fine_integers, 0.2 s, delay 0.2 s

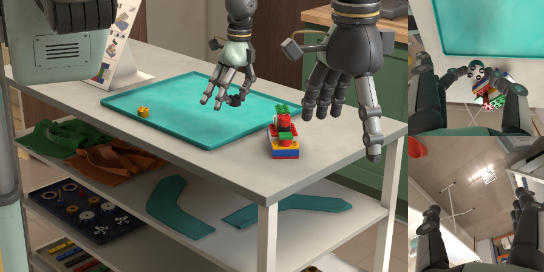R 383 -551 345, 0 0 -100, 0 100 0, 126, tips 0 -75 145, 23 74 147, 0 74 147, -23 74 147. L 486 187 117, -6 -2 -100, 92 39 -6, 26, tips 0 23 145, 23 -84 143, 0 -21 146, -23 -78 145. Base. Camera -42 -1297 702, 26 88 -40, 96 -29 -1
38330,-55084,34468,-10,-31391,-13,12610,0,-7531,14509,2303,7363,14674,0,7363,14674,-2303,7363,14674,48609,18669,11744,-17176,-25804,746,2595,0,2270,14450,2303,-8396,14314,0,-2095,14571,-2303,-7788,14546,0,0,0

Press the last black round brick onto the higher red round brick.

38307,-55118,34476,-8,-31399,-30,12610,0,-7529,14510,2303,7361,14675,0,7361,14675,-2303,7361,14675,54269,12280,13357,-20922,-22934,602,1101,0,1022,14061,2303,-8908,13963,0,-296,13934,-2303,-7778,14553,0,-2,-2
